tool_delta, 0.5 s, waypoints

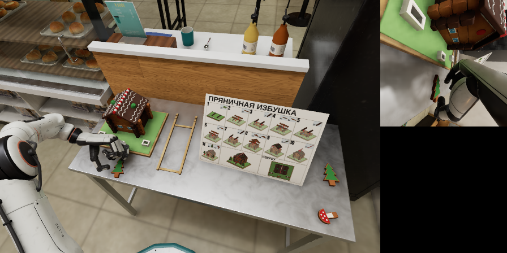R -389 805 416, 34 71 -62, 84 6 54, 28, tips 23 32 155, 24 101 156, 9 62 105, -14 57 94, -30 56 84. Base. Camera 837, -7 80 60, 100 9 0

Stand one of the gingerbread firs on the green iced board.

R506501507506499518501t500500500i500500500m500500499r500500500l500499499 B500500500
